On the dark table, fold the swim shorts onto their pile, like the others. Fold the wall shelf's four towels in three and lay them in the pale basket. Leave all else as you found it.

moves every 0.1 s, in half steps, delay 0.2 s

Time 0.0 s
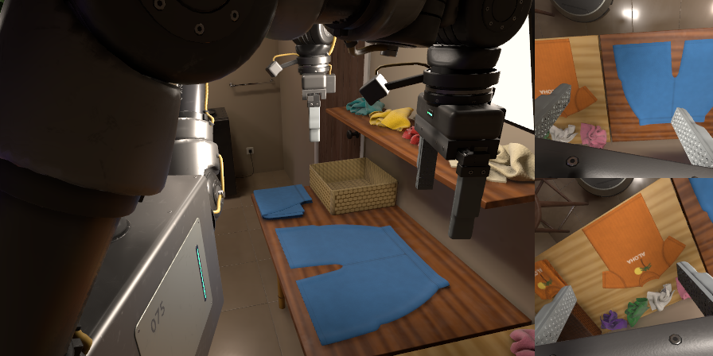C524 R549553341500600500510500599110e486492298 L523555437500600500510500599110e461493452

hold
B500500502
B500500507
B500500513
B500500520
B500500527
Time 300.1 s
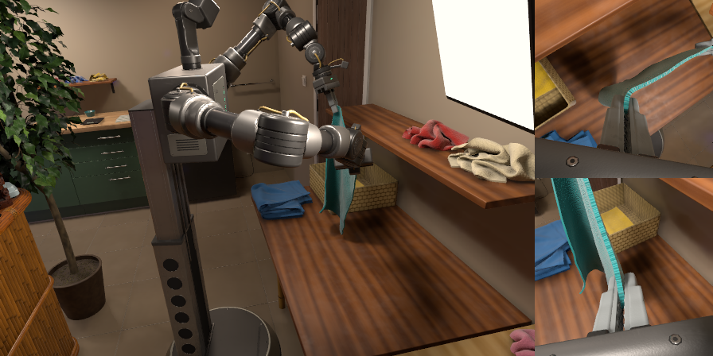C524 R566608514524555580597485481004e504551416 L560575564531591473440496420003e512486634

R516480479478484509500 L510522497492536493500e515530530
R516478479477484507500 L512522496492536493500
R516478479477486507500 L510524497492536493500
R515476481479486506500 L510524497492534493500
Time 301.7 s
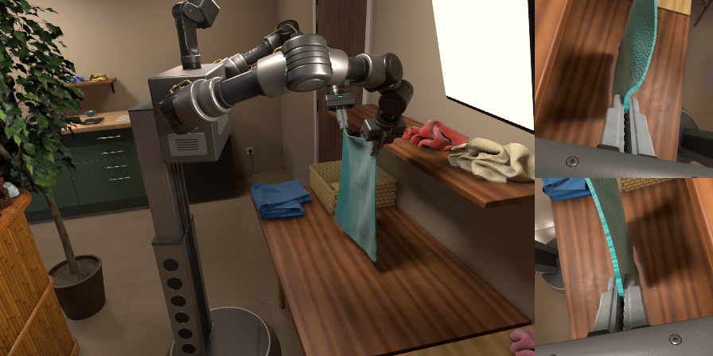C524 R576594502492587549598500517004e520519447 L566589561510582444402500482003e523509648

R502500504
hold
hold
R499500498
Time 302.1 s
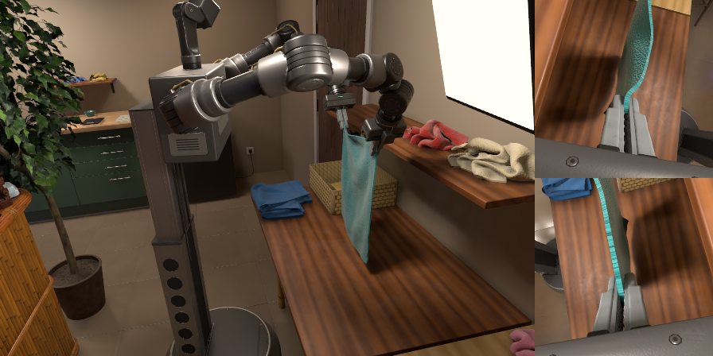C524 R577594503492587549598500517004e520519447 L567590561510582444402500482003e523509648

hold
hold
hold
hold
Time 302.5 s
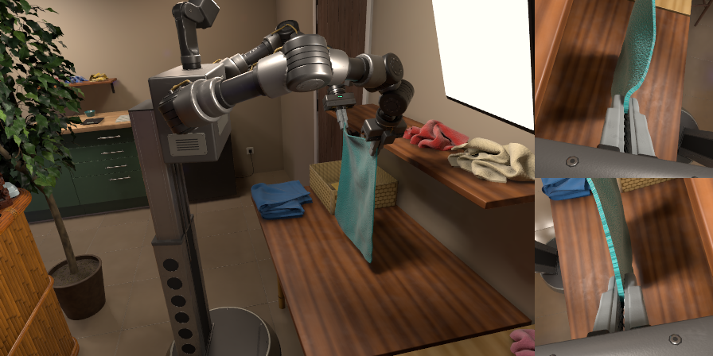C524 R577594503492587549598500517004e521519447 L566590561510582444402500482003e523509648

hold
hold
hold
hold
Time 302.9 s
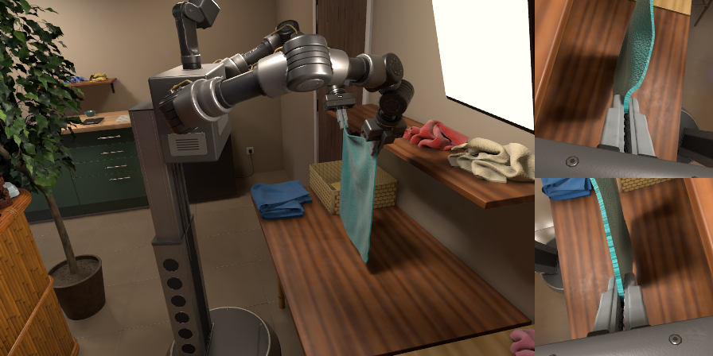C524 R577594503492587549598500517004e521519447 L566590561510582444402500482003e523509648

hold
hold
hold
hold
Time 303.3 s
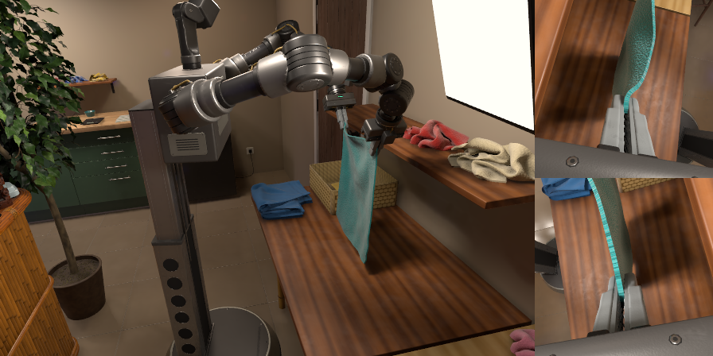C524 R577594503492587549598500517004e521519447 L566590561510582444402500482003e523509648

hold
hold
hold
hold
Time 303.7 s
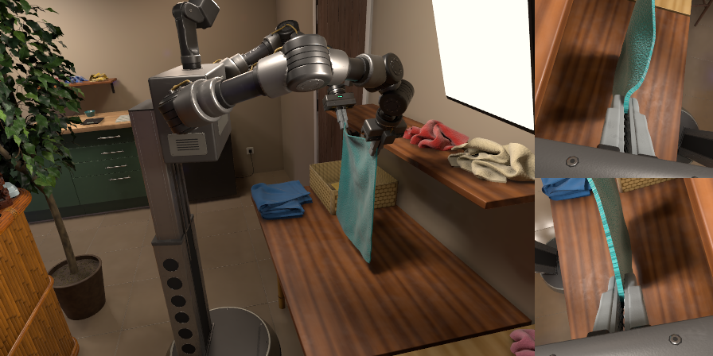C524 R577594503492587549598500517004e521519447 L566590561510582444402500482003e523509648

hold
hold
R503512501498500501500 L502520504503502501500
R504524500496500500500 L504542507504502500500
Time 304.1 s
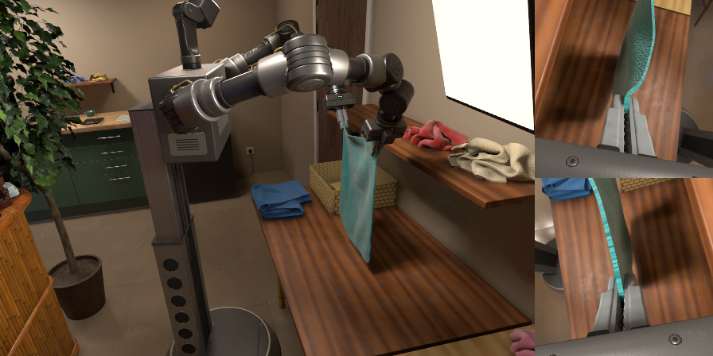C524 R577594503492587549598500517004e521519447 L566590561510582444402500482003e523509648

R506534499496500500500 L504552509507500501500
R504534500496500500500 L504548507507500501500e516534496
R492530497496500502500 L490542503504500504500
R476528496498500505500 L477534498501500506500
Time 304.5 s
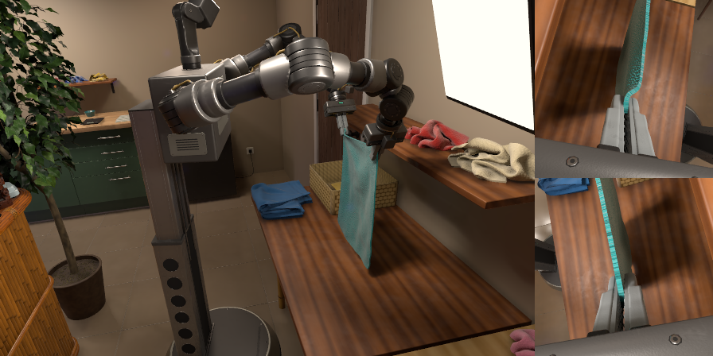C524 R578599503491588547598500517004e522521448 L567597562509584446402500483003e525512647

R461528493497500508500 L462528494499500507500
R449526492498500510500 L451526491500500509500
R448522490498500510500 L448522490498500510500
R451520491500500509500 L451520491498500510500
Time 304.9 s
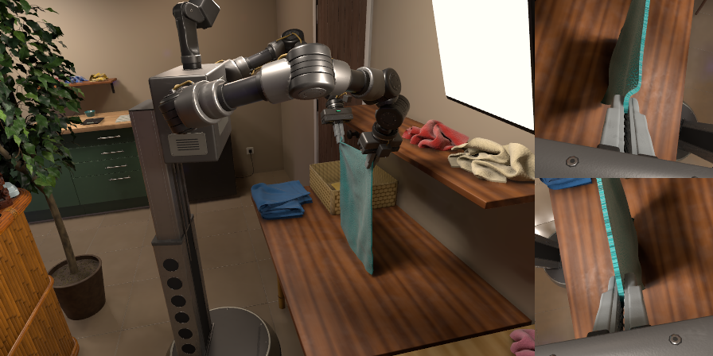C524 R573605502488588545598504517004e522524447 L562604562506585447402496482003e527518647

R453518490499500507500 L452518493498500510500
R452516493497500508500 L452516493498500510500
R451514491498500510500 L452514493497500508500
R451514491498500510500 L449516492497502508500
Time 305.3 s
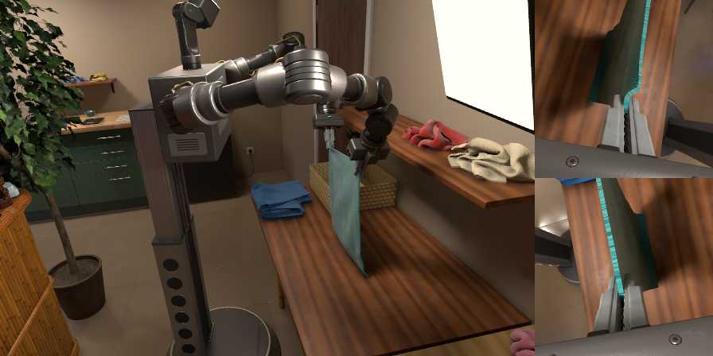C524 R563609500483588545598510517004e520525441 L552608560501584446402489482003e528520648

R451516491498500510500 L449518492498500510500
R452518493498498510500e489502483 L451518491500500509500e504508496
R454520492500500509500 L454518492500500509500e504508496
R454520492500500509500 L456520493498502510500e504510496
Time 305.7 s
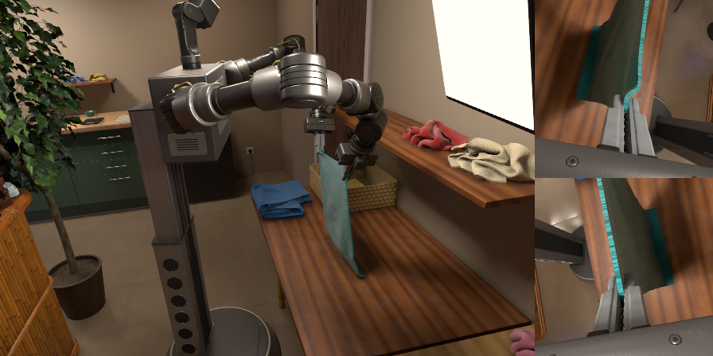C524 R553612499478587543597516517004e517527436 L542612558496583445403483482003e528523649

R453522490498500510500 L454522494498500510500e505520497
R458520492497500508500 L456520493498500510500
R473512495498500505500 L471512495
R488504499
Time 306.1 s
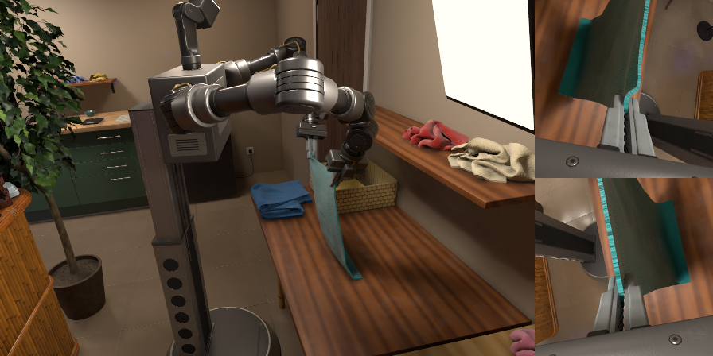C524 R544616497472586543596522517004e515528433 L533616556491583445404478483003e529526649

hold
hold
hold
hold
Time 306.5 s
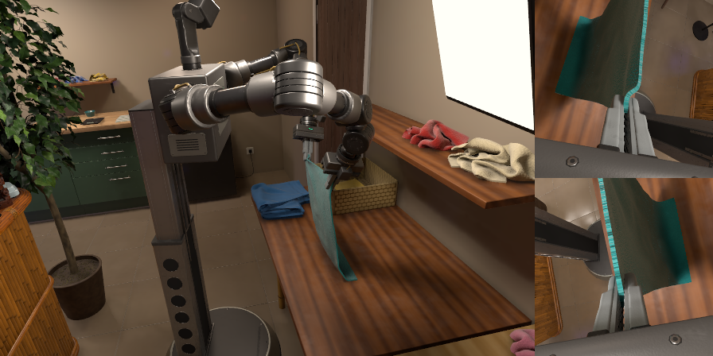C524 R542618496471586542596524517004e514529431 L531617556489582444405476483003e530528649

R499498498
L499500498
hold
hold
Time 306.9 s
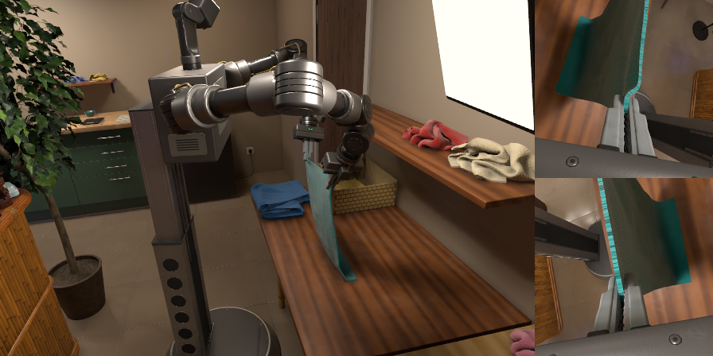C524 R542617496471586542596524517004e514529431 L531617556489582444405476483003e530528649

hold
R488516488499500503500 L493510490499502503500
R476532478499502507500 L484522481498502505500
R470542475500504509500 L480532477499504507500
R473542478499504507500 L480534478499504507500
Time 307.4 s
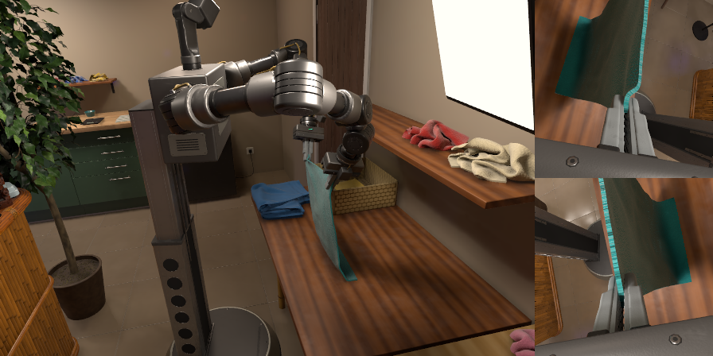C524 R541618496471586542596524517004e514530431 L531617555488582444405475483003e530528648

R473544482499504507500 L481536485499504507500
R472546489499502507500 L478538491499502507500
R473546495498502505500 L479540497498502505500
R475546499 L477546498498500505500
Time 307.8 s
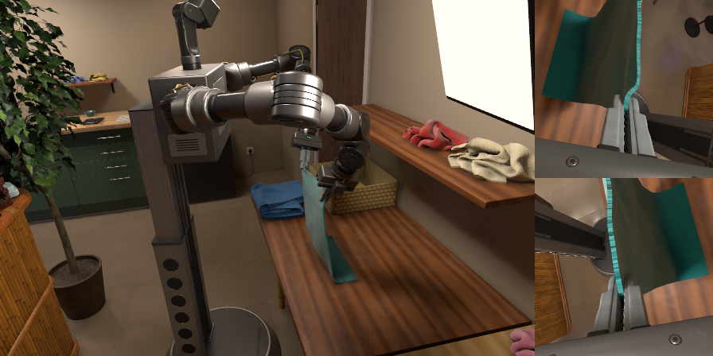C524 R535627491467584543594530514004e513535428 L527624551483581444406470486003e533535644

R477548498500500504500e499544494 L477550498500500504500e508538489
R479548497500500504500 L477550498500500504500e506534490
R487532495 L486532498e503524492
R495512498
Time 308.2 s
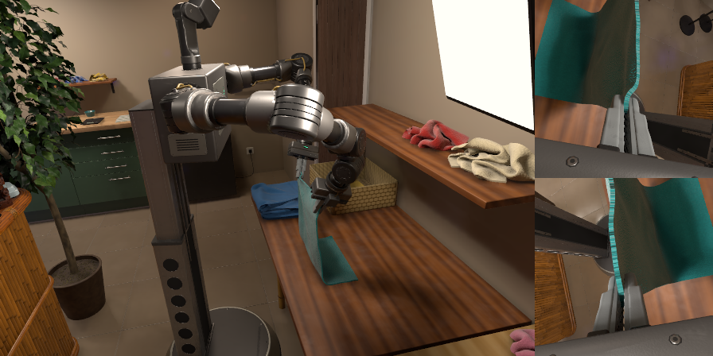C524 R530636491465583542594533513004e513542427 L522633550480580444407467487003e534543642

L498500501
hold
hold
hold
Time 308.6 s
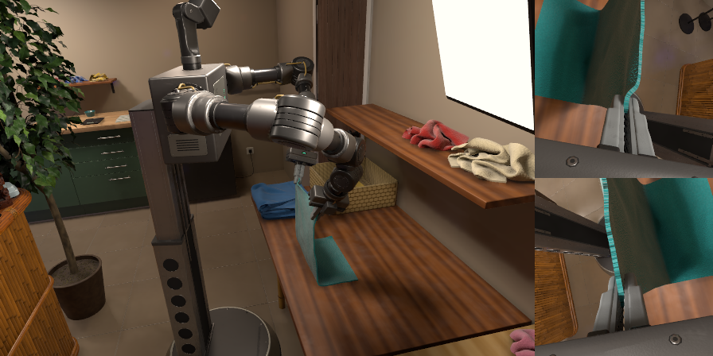C524 R529640490464583543593534513004e513546426 L520638550479580444407466487003e535546641

hold
Re499504498 L500498500e498500501
R500498500e498506496 Le497502504
Re496508497 Le497504504
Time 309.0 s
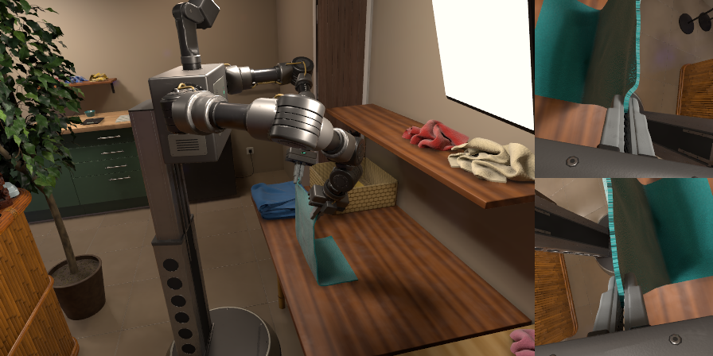C524 R529640490464583542593534513004e513546426 L520638550479580443407466487003e535546641

Re496508497 L500498500e496506506
Re496510496 Le496508504
Re493514495 Le496506504
Re493516495 Le496506504
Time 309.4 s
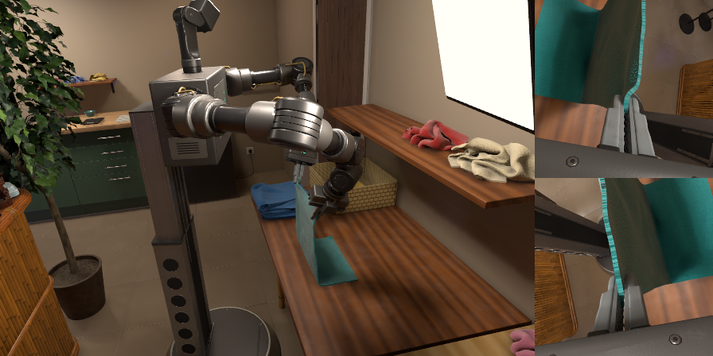C524 R529640490464583542593534513004e512547426 L520637550479580443407466487003e534547642

Re493516495 Le494508505
Re493516495 Le494508505
Re491516495 Le492508506
Re491518495 Le492510506
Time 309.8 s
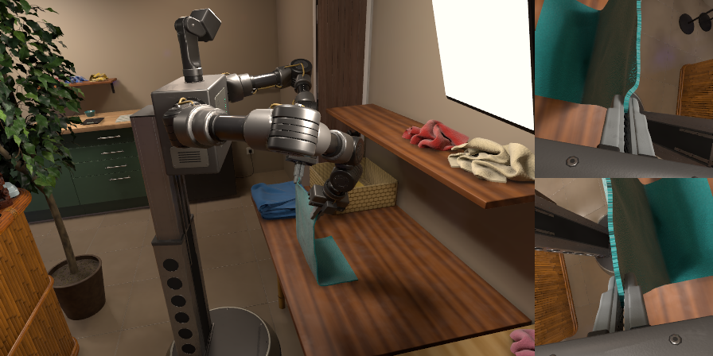C524 R529640490464583542593534513004e511550424 L520637550479580443407466487003e533548643

Re492520497 Le490512507
Re492520497 Le490510507
Re492520497 Le490510507
Re492518497 Le490510507
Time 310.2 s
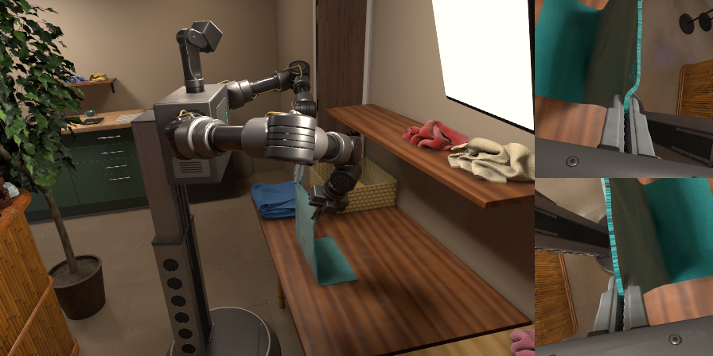C524 R529640490464583542593534513004e509554423 L520637550479580443407466487003e532550644

Re493518499 Le489512505
R500500500e493518499 Le489512505
Re493518499 Le489512505
Re494514501 L500500500e491510504
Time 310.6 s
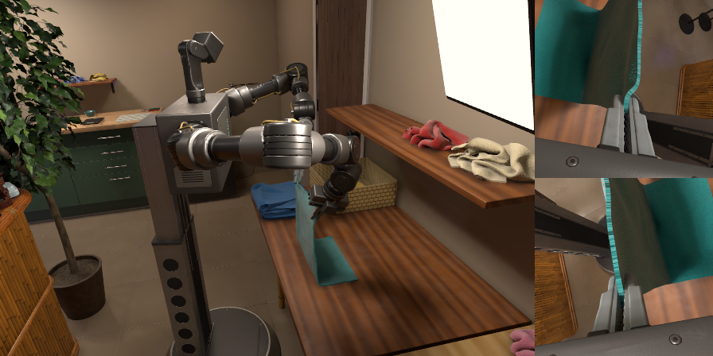C524 R529640490464583542593534513004e507557422 L520637550479580443407466487003e530552645

Le493508504
hold
R498502501
hold
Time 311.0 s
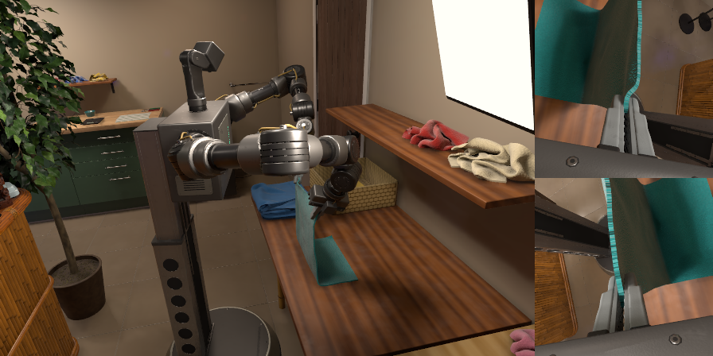C524 R529640490464583542593534513004e506560422 L520637550479580444407466487003e528554646

hold
hold
hold
hold
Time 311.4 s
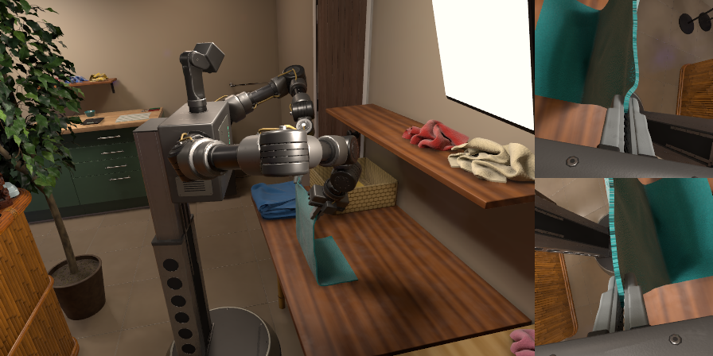C524 R528640490464583542593534513004e506561422 L520637550479580443407466487003e528554646

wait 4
R516516501499498498500 L513516500501500497500
R534532501499498494500 L530532501504500494500
R546542502500498491500 L539544503505500491500
R546542502501498488500 L542544504505500491500
R544542503499498489500 L539544503505500491500
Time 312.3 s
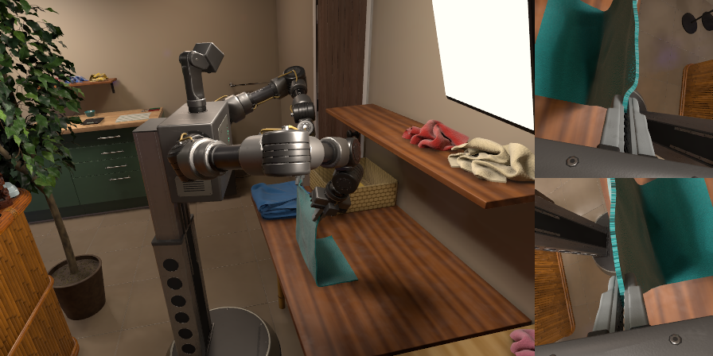C524 R531643490465584542594532514004e508562424 L523640550480581444406468486003e529556645

R542540504499500489500 L539540503504498489500
R543542506499500489500 L540540505504498489500
R545542505500500491500 L542544508505500491500
R546544506500500491500 L544546507505500491500
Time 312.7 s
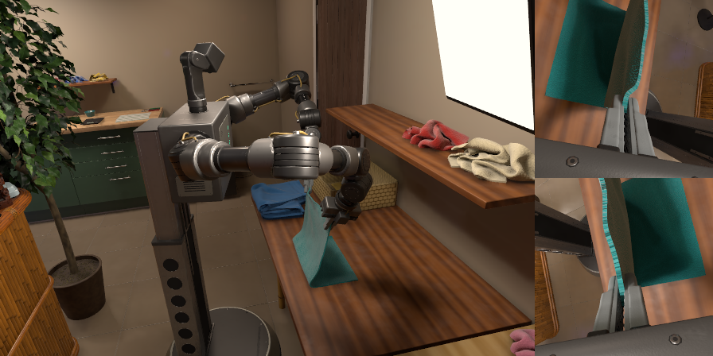C524 R540652491470586541595526515004e512566428 L531649550486583447404474485003e531560642

R548546507499500489500 L546546506505500491500e509522482
R546546508499500489500 L546544508505500491500e508520480
R546546506499500489500 L546546508505500491500e508522485
R547544506500500491500 L547546510505500491500e508526485
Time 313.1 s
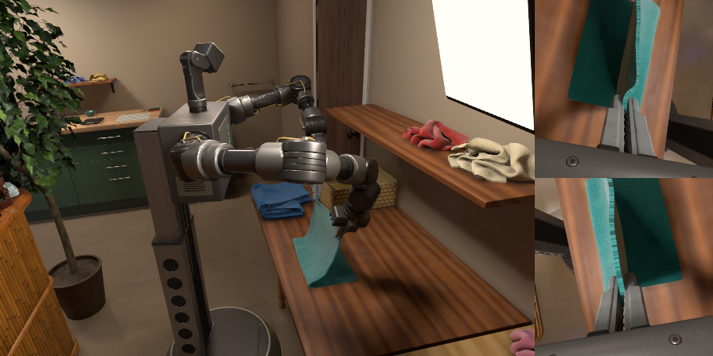C524 R550661492476588541597520515004e517571433 L540658552491586449403480485003e533565639

R548546507500500491500 L547548510505500491500e508526485
R548546507499500489500 L547546510505500491500e508532485
R546546506499500489500 L546544508505500491500e507546496
R544544507499500489500 L546544508505500491500
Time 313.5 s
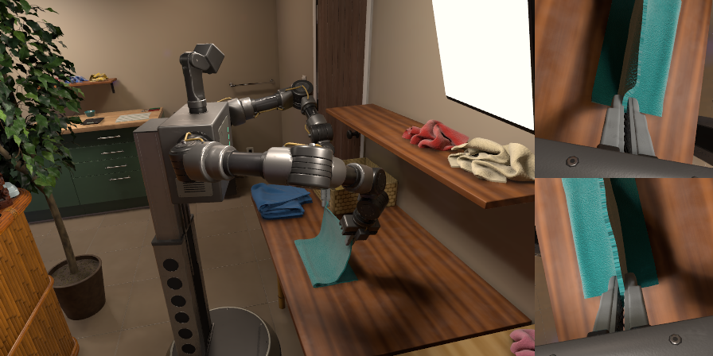C524 R559670493481589541598514515004e521577439 L549667553495587452402486485003e535570636

R544542507499500489500 L545544509505500491500
R544540507498500492500 L542542508505500491500
R543540506498500492500 L541540506505500493500
R543538506498500492500 L539540507505500493500
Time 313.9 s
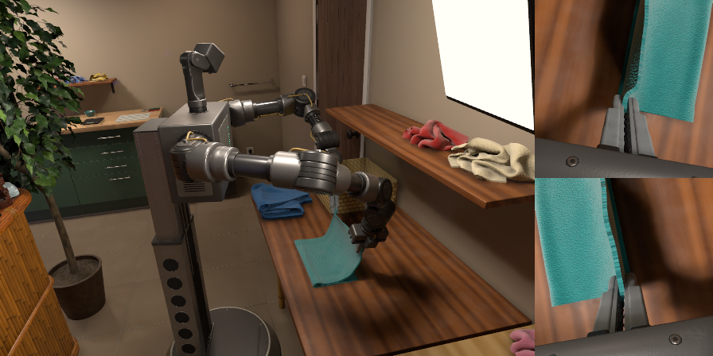C524 R568679495487590541598508516004e525583445 L559676555500589454402492485003e536579634

R540540505498500492500 L542538508505500493500
R540538505497500490500 L540538509505498493500e502538486
R540538505497500490500 L540538509505498493500e502542486
R541536506498500492500 L538538508505500493500
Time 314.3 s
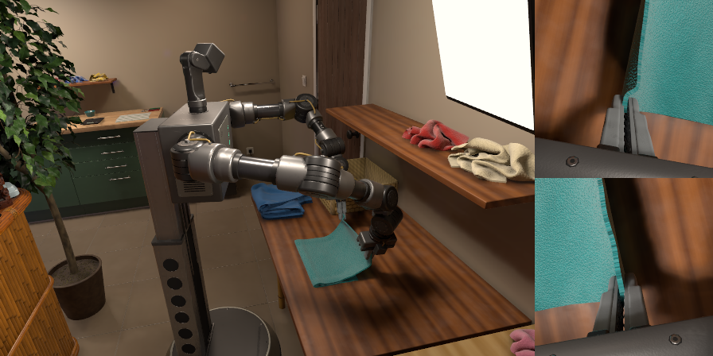C524 R577687496491591540599503516004e528590453 L567684556504590457401497485003e537584630

R541534506498500492500 L539536507505500491500
R538536504498502492500 L539536507506500490500
R539534503499502489500 L538536508507500492500
R539534503499500489500 L538534508505500493500
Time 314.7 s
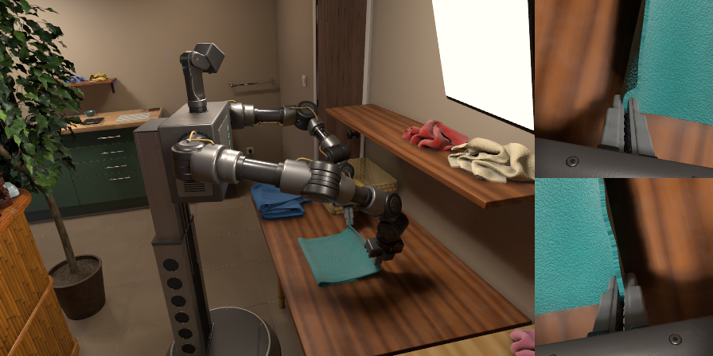C524 R585694497495592539599498516004e530597462 L575692558508591460401502484003e537591626

R535532503498500492500 L535532507505498493500e496538482
R522520505 L521522507
hold
R502502499499500498490
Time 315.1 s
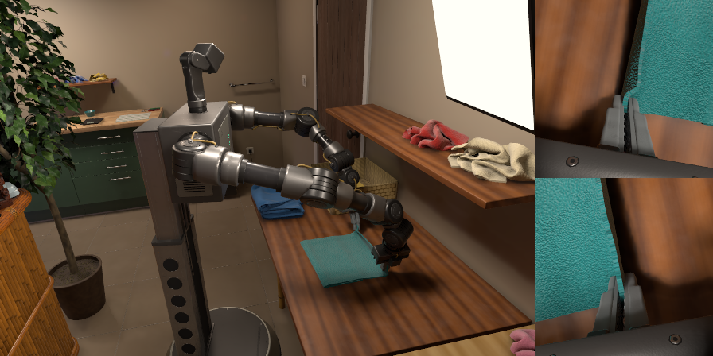C524 R592701498501592539598493516004e530607472 L582699559513592463401507485003e537598621

R499502498
hold
hold
hold
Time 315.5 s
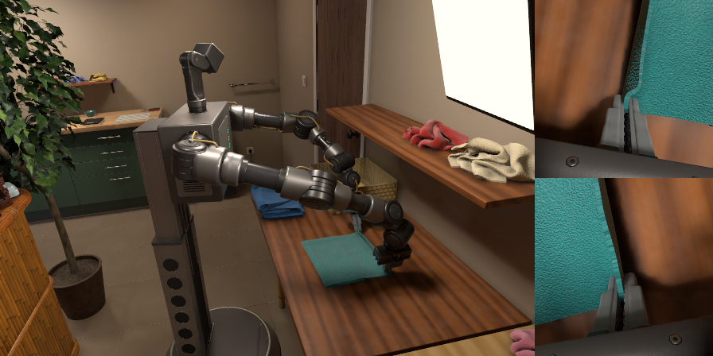C524 R593702499502592538598492516003e530609474 L583700559514592464402508484003e537599621

hold
R502502499499500498510 L502502499500500500510
R504502498501500497513 L504504500502500499513
R506502499500500496500 L505504502
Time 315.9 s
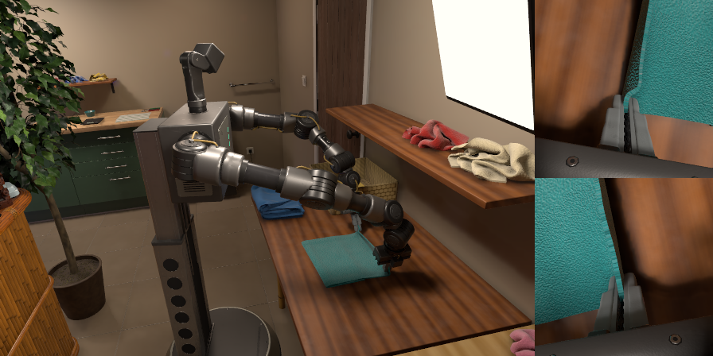C524 R593702499502592538598492516003e530608474 L583700560514592464402508484003e537599621

R507502501500500496515 L507502501500500500518
R509498505500500496500 L507502501
R511496504501500497508 L510500502500500500508
R513496503501500497500 L510500502
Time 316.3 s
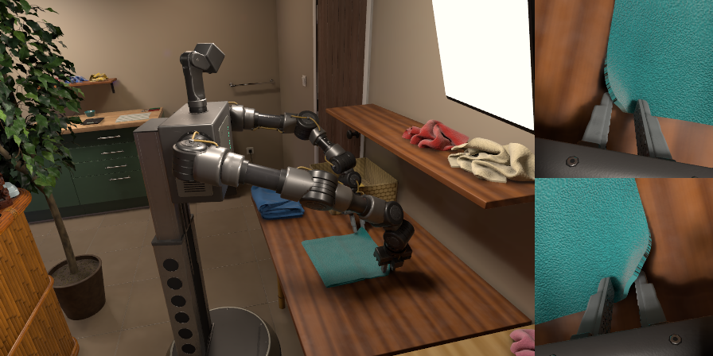C524 R595702498504592538598489516024e530608473 L585701560514592464402508484024e537600620

R513498503500500496500 L512500501
R519498502501500493500 L519500502501500497500
R524496504502500490500 L524498504501500493500
R527494505503500487500 L527494505502500490500
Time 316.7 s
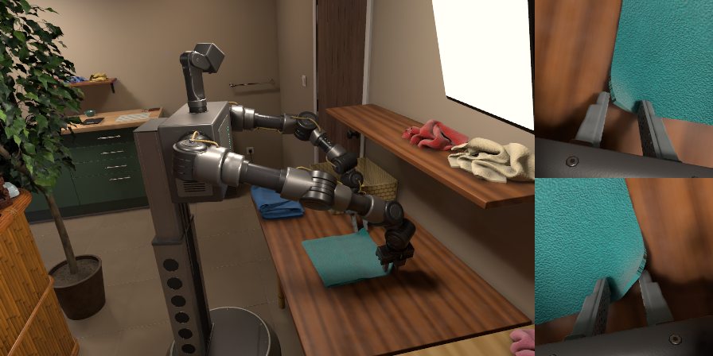C524 R597702499507592539598486516032e530609475 L587701560514592464402509484032e537601618

R528488506503500487500 L528490506502500490500
R524480504502500490500 L524482504501500493500
R517472503 L517474503502500495500
R510460502501500497500 L510460502500500496500
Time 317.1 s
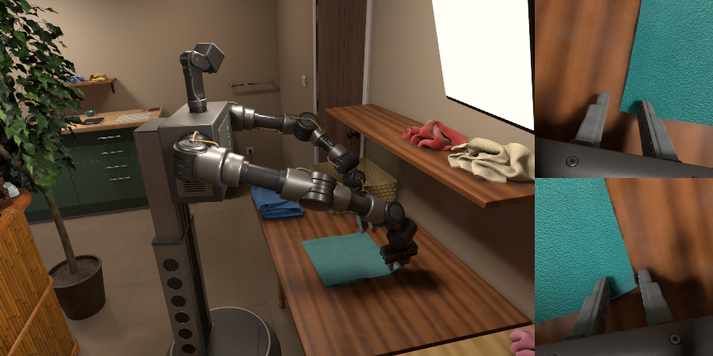C524 R603700500513591540597479515032e530611476 L592700561519592465402514484032e537601617

R505452502501500497500 L505452502
R503462501 L503464501
L500484500
R500500500500500500500
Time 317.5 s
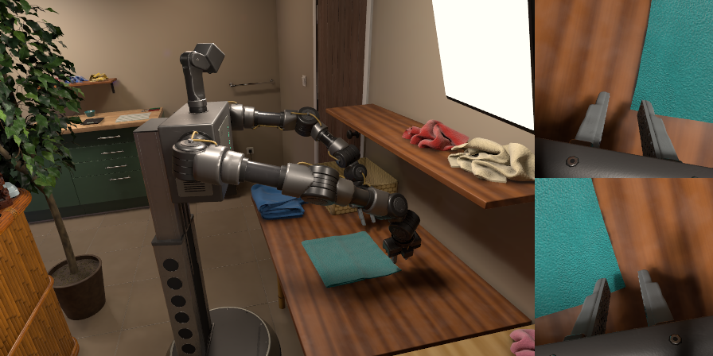C524 R605692500516590541596476515032e531604473 L594692561521591465403517484032e537596619

hold
hold
hold
R492496497499514503503 L492496497501486502503
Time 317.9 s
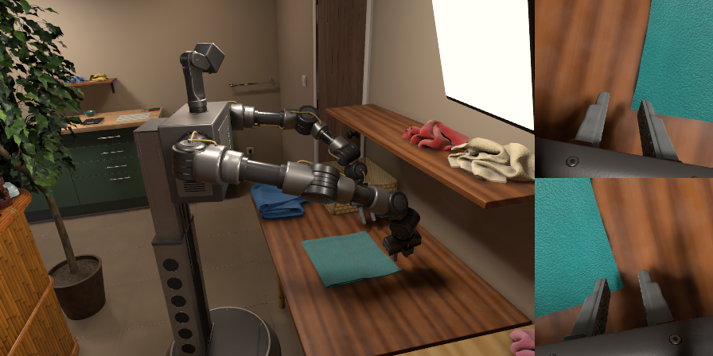C524 R605691500516590541596476515032e531603472 L595691562521591465403517484032e537594619

R488494495499530507500 L487494497500472504500
R487492495498538510500 L485492496501462506500
R485494496498538510504 L483494497500460509500
R485492496497536508500 L482494495500462509500
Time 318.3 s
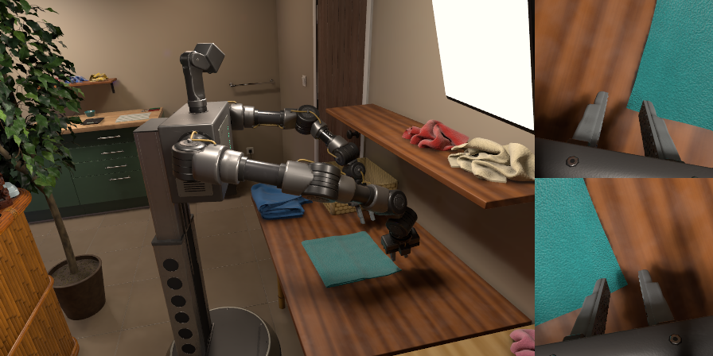C524 R604691500518591538598479503035e531600468 L593690561523592468405515473035e538594620

R487492495499536507500 L483496497500462509503
R487494495500536509500 L483496497502462508500
R485496496498538510503 L482496495500462509500
R484496495498538510500 L483496497500462509500
